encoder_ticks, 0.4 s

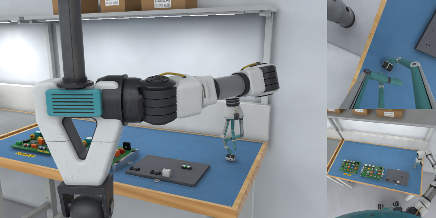R joints 98 58 -112 62 -85 81 121, 590 -492 62, -6 -9 -99, 45 88 -11, 61, tips 0 53 154, 25 14 200, -25 14 199. Torso joints 383. Base. Camera -784 -296 599, 97 9 -25, 9 -100 -2
3163,2703,775,2756,1085,2968,3426,61,0,53,154,25,14,200,-25,14,199,383,0,0,2048

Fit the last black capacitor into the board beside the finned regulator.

3055,2852,875,2751,1322,2849,3211,62,0,53,155,25,15,200,-26,14,200,383,0,0,2048
